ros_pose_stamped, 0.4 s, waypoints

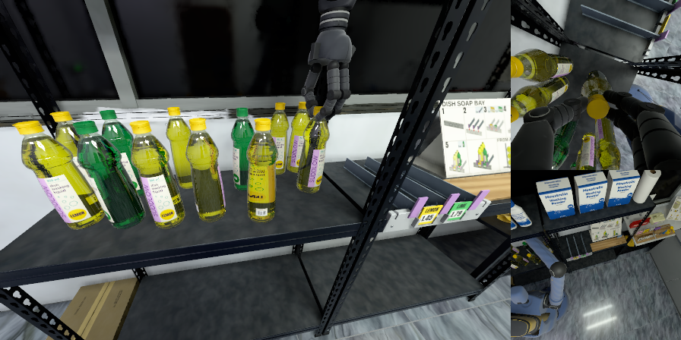R 664 -29 261, -1 -1 -100, -79 -62 1, 21, tips 0 -22 175, 15 21 177, -15 21 177. Base. Head 14 29. Camera 143 20 347, 85 22 -48, 25 -97 0
pose: {position: {x: 0.6645, y: -0.0295, z: 0.2611}, orientation: {x: 0.899, y: -0.437, z: -0.003, w: 0.005}}
gripper: {position: 0.0208}
thumb: {thumb_x: 0.0000, thumb_y: -0.0224, thumb_z: 0.1752}
index: {index_x: 0.0152, index_y: 0.0212, index_z: 0.1773}
middle: {middle_x: -0.0152, middle_y: 0.0207, middle_z: 0.1772}
base: {forward: 0.0000, left: 0.0000, turn_left: 0.000}
head: {pan: 0.249, tilt: 0.499}

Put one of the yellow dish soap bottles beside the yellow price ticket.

pose: {position: {x: 0.6265, y: -0.0354, z: 0.2872}, orientation: {x: 0.899, y: -0.437, z: -0.006, w: 0.013}}
gripper: {position: 0.0062}
thumb: {thumb_x: 0.0000, thumb_y: -0.0025, thumb_z: 0.1670}
index: {index_x: 0.0152, index_y: 0.0044, index_z: 0.1708}
middle: {middle_x: -0.0152, middle_y: 0.0051, middle_z: 0.1717}
